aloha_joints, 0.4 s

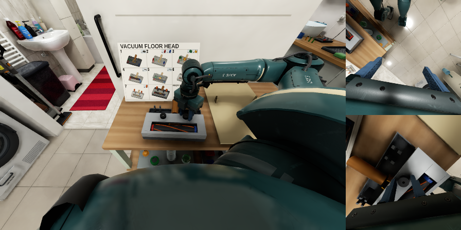R joints 78 74 -84 129 -96 88 132, 344 -287 909, 0 0 -100, -97 -23 0, 37. L joints 139 48 -108 110 -53 99 -121, 364 203 1162, 0 0 -100, 0 100 0, 110. Torso joints 374. Base. Head -34 49. Camera 94 -44 1300, 55 -37 -75, -57 -82 0
[2.432, 0.842, -1.881, 1.913, -0.930, 1.723, -2.111, 1.00, 1.360, 1.286, -1.459, 2.247, -1.678, 1.536, 2.297, 0.34, 0.374, 0.000, 0.000, 0.000, -0.601, 0.847]

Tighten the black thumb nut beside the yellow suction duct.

[2.430, 0.844, -1.882, 1.917, -0.933, 1.719, -2.110, 1.00, 1.388, 1.284, -1.496, 2.249, -1.684, 1.526, 1.377, 0.34, 0.376, 0.000, 0.000, 0.000, -0.600, 0.847]
